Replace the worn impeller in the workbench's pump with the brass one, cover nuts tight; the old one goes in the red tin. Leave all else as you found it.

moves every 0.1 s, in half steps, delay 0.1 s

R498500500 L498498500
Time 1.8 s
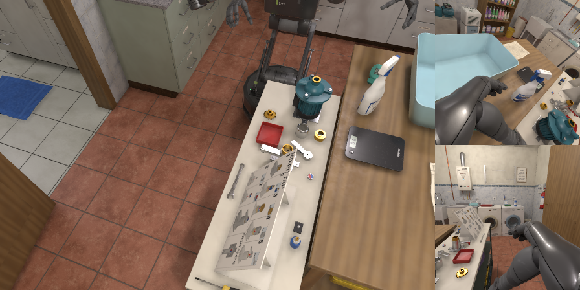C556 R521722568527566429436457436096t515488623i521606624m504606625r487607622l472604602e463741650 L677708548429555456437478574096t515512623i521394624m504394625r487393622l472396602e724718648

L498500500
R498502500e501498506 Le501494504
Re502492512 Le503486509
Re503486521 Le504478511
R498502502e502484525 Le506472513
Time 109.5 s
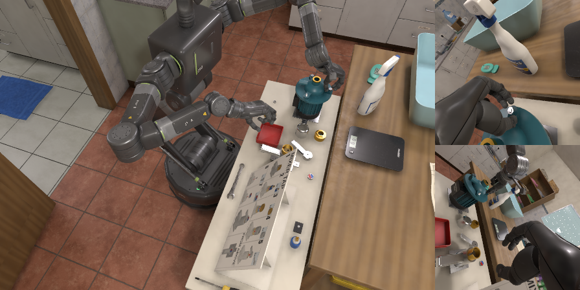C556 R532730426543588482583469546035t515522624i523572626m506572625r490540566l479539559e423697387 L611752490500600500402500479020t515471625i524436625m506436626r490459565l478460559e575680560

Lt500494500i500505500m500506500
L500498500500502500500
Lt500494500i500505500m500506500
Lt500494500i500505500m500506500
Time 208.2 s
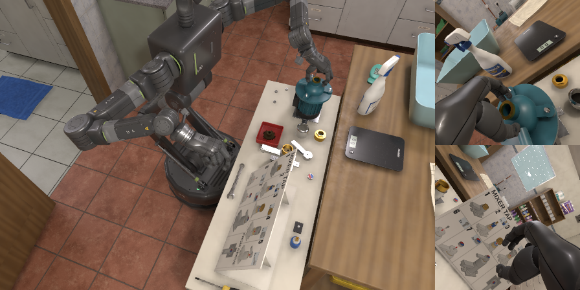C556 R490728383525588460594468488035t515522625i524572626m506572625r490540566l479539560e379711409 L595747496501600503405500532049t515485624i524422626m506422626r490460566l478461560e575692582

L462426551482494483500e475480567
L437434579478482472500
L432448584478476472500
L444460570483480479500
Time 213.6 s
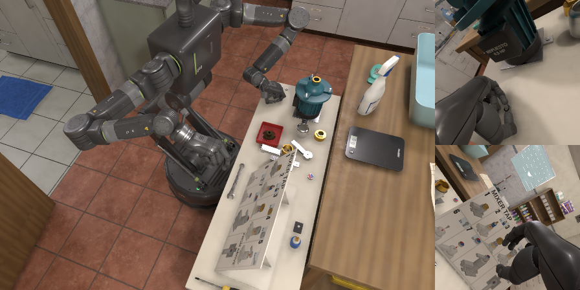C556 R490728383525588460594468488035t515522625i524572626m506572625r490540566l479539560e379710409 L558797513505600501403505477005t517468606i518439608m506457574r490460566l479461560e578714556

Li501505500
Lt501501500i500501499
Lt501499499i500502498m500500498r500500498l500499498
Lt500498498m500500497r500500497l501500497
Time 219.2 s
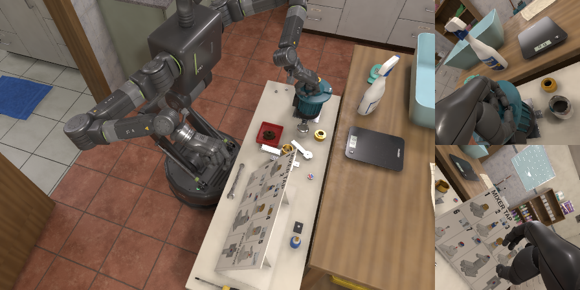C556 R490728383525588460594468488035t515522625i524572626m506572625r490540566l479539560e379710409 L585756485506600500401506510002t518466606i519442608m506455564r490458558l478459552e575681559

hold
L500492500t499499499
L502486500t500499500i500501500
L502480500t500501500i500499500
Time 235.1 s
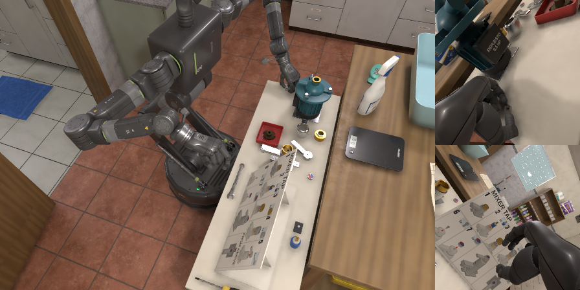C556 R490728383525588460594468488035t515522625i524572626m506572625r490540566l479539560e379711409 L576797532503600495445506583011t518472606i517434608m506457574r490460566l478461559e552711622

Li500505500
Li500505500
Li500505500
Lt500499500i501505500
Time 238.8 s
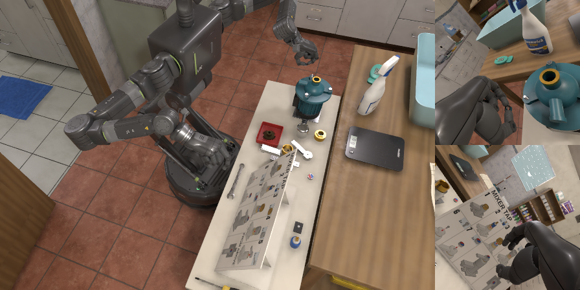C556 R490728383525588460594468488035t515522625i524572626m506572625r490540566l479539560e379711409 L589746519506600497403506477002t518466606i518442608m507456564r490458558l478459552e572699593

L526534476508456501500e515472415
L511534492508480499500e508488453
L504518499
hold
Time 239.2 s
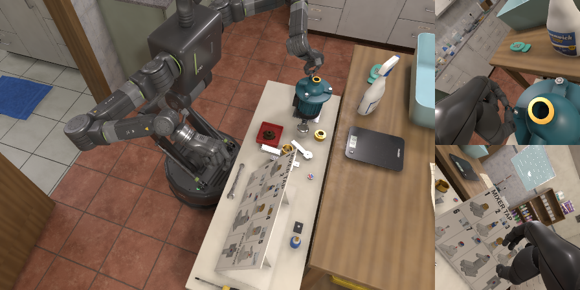C556 R490728383525588460594468488035t515522625i524572626m506572625r490540566l479539560e379711409 L595752513504600503417505444002t518466606i518442608m507456564r490458558l478459552e577693576

hold
hold
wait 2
L502498502
hold
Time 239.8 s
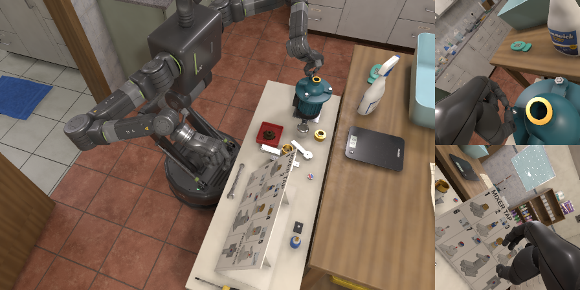C556 R490728383525588460594468488035t515522625i524572626m506572625r490540566l479539560e379711409 L595752513505600503417506444002t518466606i518442608m507456564r490458558l478459552e577693575

hold
hold
L500504502
L500508502e501492496
L500510502e497486491
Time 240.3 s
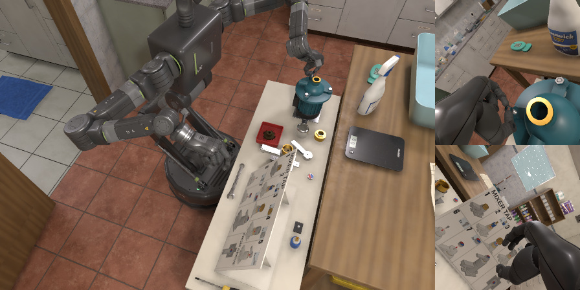C556 R490728383525588460594468488035t515522625i524572626m506572625r490540566l479539560e379711409 L595752514505600503417506444002t518466606i518442608m507456564r490458558l478459552e577693575

L502508500e498484498
L502506500500510502500e497492504
L502504502500518502500
L502504502500526500500
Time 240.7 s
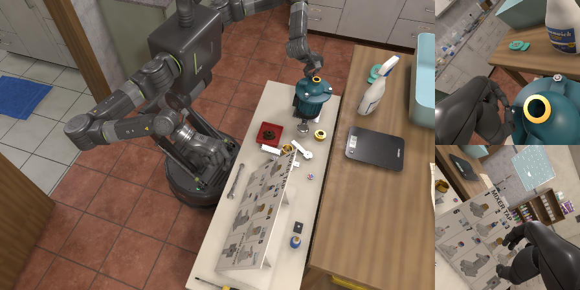C556 R490728383525588460594468488035t515522625i524572626m506572625r490540566l479539560e379711409 L595754513504600503415505447002t518466606i518442608m507456564r490458558l478459552e576691575

L502504502500526500500
L502504502500528500500
L502504502500526500500
L500504502500526500500
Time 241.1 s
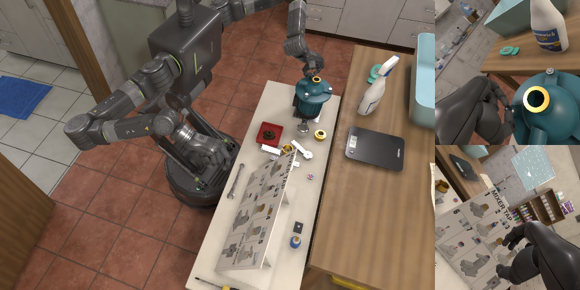C556 R490728383525588460594468488035t515522625i524572626m506572625r490540566l479539560e379711409 L596755514505600502408505462002t518466606i518442608m507456564r490458558l478459552e575691579

L500504500500526500500
L502504500500528500500
L502504500500534500500
L502504500500566500500
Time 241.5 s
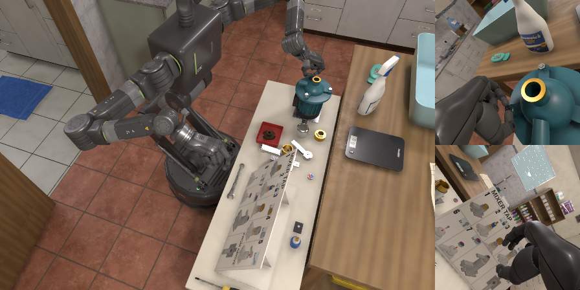C556 R490728383525588460594468488035t515522625i524572626m506572625r490540566l479539560e379711409 L596756514505600502402505479002t518466606i518442608m507456564r490458558l478459552e574692584

L502502500500592500500
L502500502498578500500
L502500502
hold
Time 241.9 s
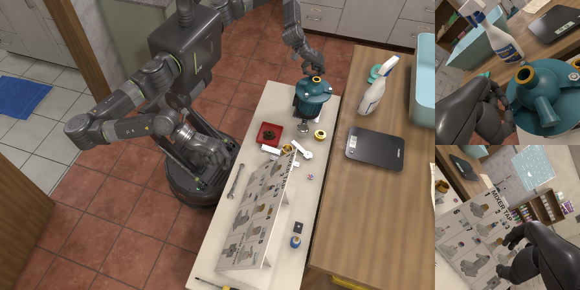C556 R490728383525588460594468488035t515522625i524572626m506572625r490540566l479539560e379711409 L596756514505600499404505526002t518466606i518442608m507456564r490458558l478459552e569695598

L500500498500500500500
hold
L500496500t500499500i501503499
L500490500t501500500i500501500
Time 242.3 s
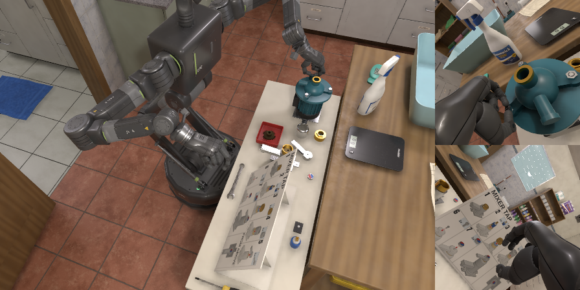C556 R490728383525588460594468488035t515522625i524572626m506572625r490540566l479539560e379711409 L596756513505600498404506527002t518466606i518442608m507456564r490458558l478459552e569696599

L500484500t500501500i500499500
L500482500t500502500i499498500
L502470500502500502500t500503500i500497500
L502452500501500504500t500506501i499493499m500501504r500500502l500501503
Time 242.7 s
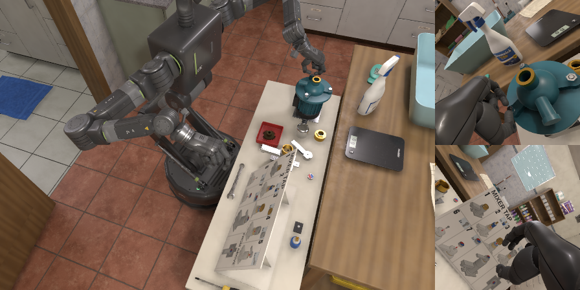C556 R490728383525588460594468488035t515522625i524572626m506572625r490540566l479539560e379711409 L596754513505600499404505527004t518467606i518441609m507456564r490458558l478459552e568695600

L504436501501500506500t499504500m500500506l500501504
L502430500503500509500m500500506r501503504l500501503e494468499
L502442500m500500506r500502504
Ll500500502
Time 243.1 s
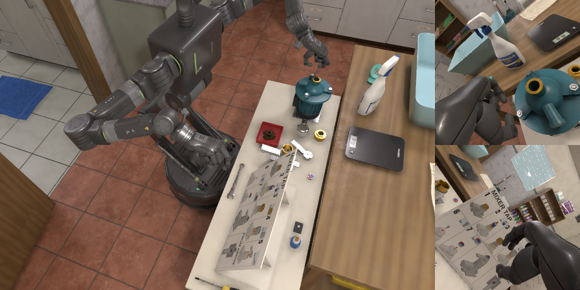C556 R490728383525588460594468488035t515522625i524572626m506572625r490540566l479539560e379711409 L596742513501600500404501527012t517472606i517434608m507456571r490460561l478460556e568691600

L502490500r500500502
Lr500500502
Lr500500502l501500502
Lt500500501
Lt501502505i500496506m499500505
Lt501513514i498484515m499497521
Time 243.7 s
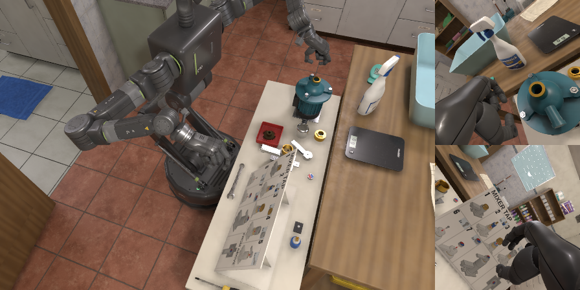C556 R490728383525588460594468488035t515522625i524572626m506572625r490540566l479539560e379711409 L596740513500600500404500527012t517472606i517434608m507456574r490460565l479460559e567689600

Lt501527517i502471516m498476542
Lt499534511i505469509m500445544
Lt499526503i506479502m501444527
Lt497513499i505491499m502465506
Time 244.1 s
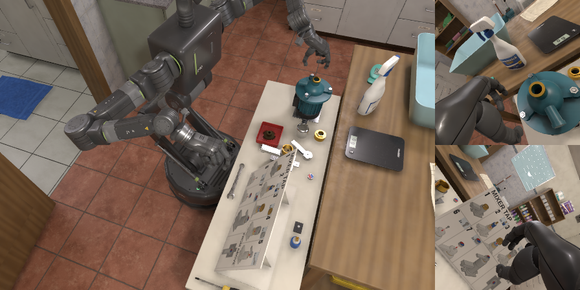C556 R490728383525588460594468488035t515522625i524572626m506572625r490540566l479539560e379711409 L596740513500600500404500527066t518498625i519403626m504432619r490460566l479460559e567689600

Lt498505499i503497499m501485499
hold
Lt500497501i500506501m500504500
Lt500491501i500512501m500512500
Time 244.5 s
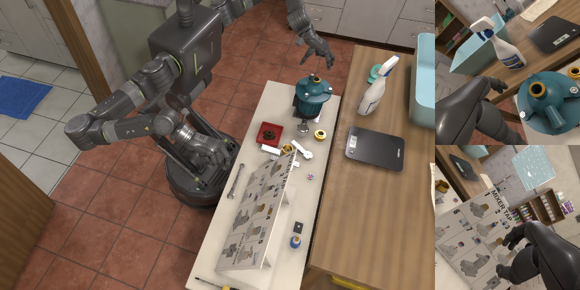C556 R490728383525588460594468488035t515522625i524572626m506572625r490540566l479539560e379711409 L596740513500600500404500527096t515512623i524395624m506394625r490460566l479460559e567689600

Lt500486501i500515501m500512500
Lt500487500i500512500m500512500
Lt500489500i500511500m500512500
Lt500488500i500511500m500512500
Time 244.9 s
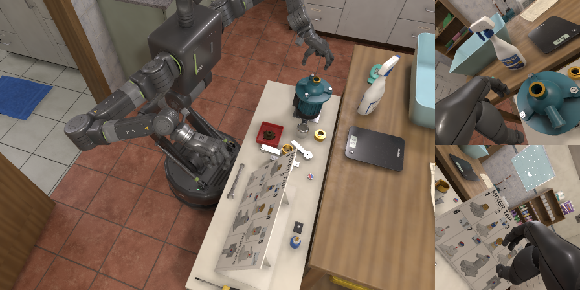C556 R490728383525588460594468488035t515522625i524572626m506572625r490540566l479539560e379711409 L596740513500600500404500527074t515498624i523411626m506408625r490460566l479460559e567689600

Lt500487500i500512500m500512500
Lt500489500i500512500m500512500
Lt500490500i500505500m500507500
Lt500496500i500505500m500505500
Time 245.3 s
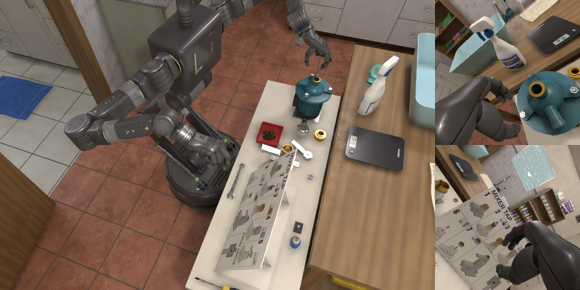C556 R490728383525588460594468488035t515522625i524572626m506572625r490540566l479539560e379711409 L596740513500600500404500527044t515484625i523426626m506424625r490460566l479460559e567689600

Lt500497500m500503500
Lt500500499i500502500m500501500
Lt500494499i500503499m500503499r500499499l500500499
Lt500499500i500501500m500501500r500499500l500501501
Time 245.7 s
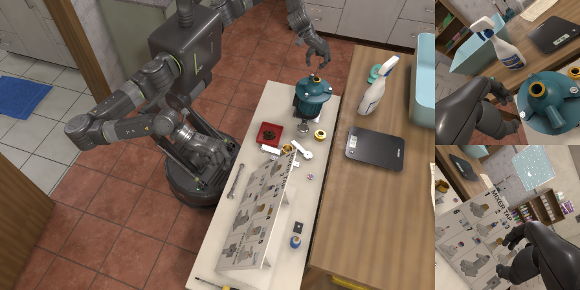C556 R490728383525588460594468488035t515522625i524572626m506572625r490540566l479539560e379711409 L596740513500600500404500527034t515479624i523430626m506429625r490460566l479460559e567689600

Lt500496500i500502500m500502500r500499499l500501500
Lt500501500i500498500m500499500r500500501l500500501
Lm500499500
hold
hold
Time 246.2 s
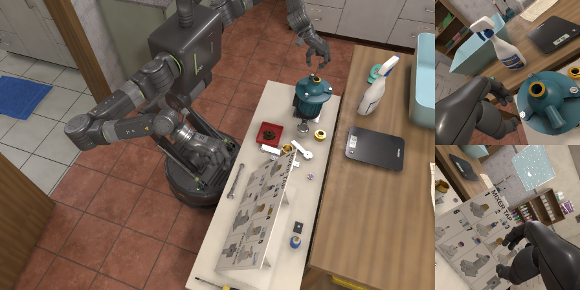C556 R490728383525588460594468488035t515522625i524572626m506572625r490540566l479539560e379711409 L596740513500600500404500527031t515476624i523430625m506430625r490460566l478461560e567689600

hold
L500500500500472500500t500496500i500504500m500504500
L500502500500442502500
L500502498500410502500i500504500m500504500e529474420
L500504498500394500500t499500500i500500501m501500500
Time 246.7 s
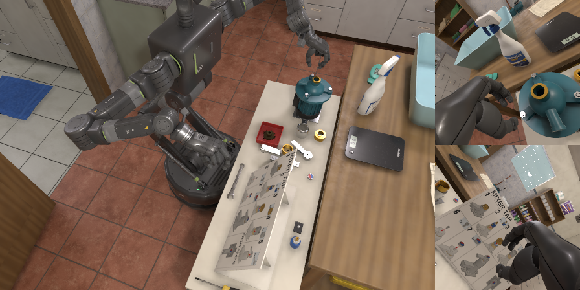C556 R490728383525588460594468488035t515522625i524572626m506572625r490540566l479539560e379711409 L596740514500600500401500511026t515474624i524433625m506433625r490460566l478461560e569688596

L500502498502384498500t500497500i500501500m500501500r500500499l501500499e524464388
L498506498502380500500t500500501i500502500r500501500l501500500e508440384
L500502498502380500500t500499500r500501500e496432388
L500500500502380500500t500495499i500504499m500503499r500500498l500500498e488438399
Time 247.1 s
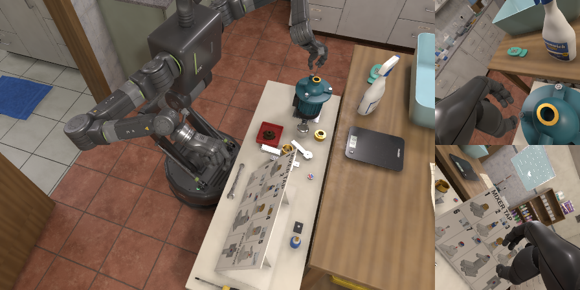C556 R490728383525588460594468488035t515522625i524572626m506572625r490540566l479539560e379711409 L596741513499600500418499443022t515472624i524434625m506434625r490460566l479461559e574681577

L500506502500382500500t500499500i501500500m500501500r500499500l500501500e491468414
L500512502500392498500i500499500l500500501e493482430
L500534502500424500500m500499501l500500501e499502453
L500550502500458500500
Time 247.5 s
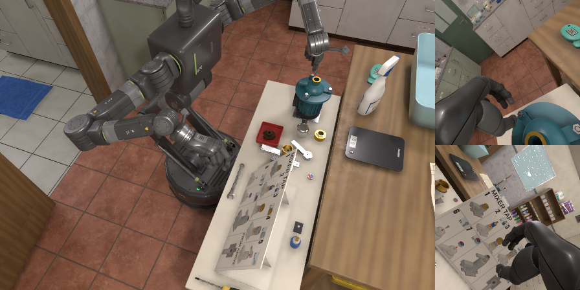C556 R490728383525588460594468488035t515522625i524572626m506572625r490540566l479539560e379711409 L595742513500600500479500402020t515470624i524436625m506436625r490460565l479461559e572673560

L500554502
L502542502500496500500t500497500i500502500m500503500
L502526502t500495500i500504500m500505500
Lt500495500i500504500m500505500
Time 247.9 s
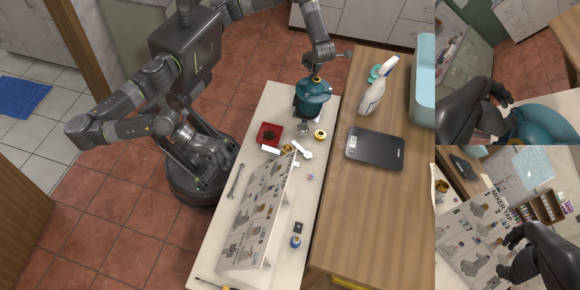C556 R490728383525588460594468488035t515522625i524572626m506572625r490540566l479539560e379711409 L595751513500600500498500400020t515471624i524436625m506436625r490460566l479461560e573677556

Lt500495500i500505500m500505500
Lt500501500i500505500m500505500
Lt500501500i500505500m500505500
Li500505500m500501500
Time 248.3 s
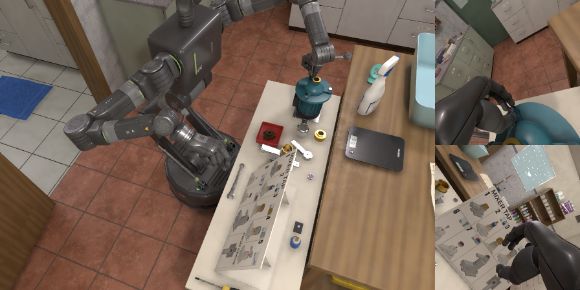C556 R490728383525588460594468488035t515522625i524572626m506572625r490540566l479539560e379711409 L595752513500600500498500400010t515467625i524442625m506442626r490460566l479461560e574677556

Li500505500
L500500500t500498500i500503500m500501500
Lt500493499i499502499m500504499r500500499l500500499
Lt500492498m500504498r500500497l501500497
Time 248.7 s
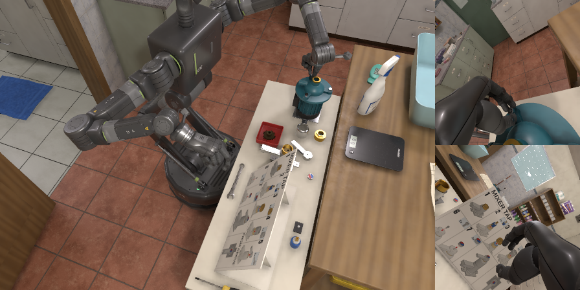C556 R490728383525588460594468488035t515522625i524572626m506572625r490540566l479539560e379711409 L595752513500600500498500400008t515468625i524445626m506444626r490460566l479461560e574677556

Lt500491498i499505498m500506498
Lr500500497l501500497
Lr500500497
Ll500500498
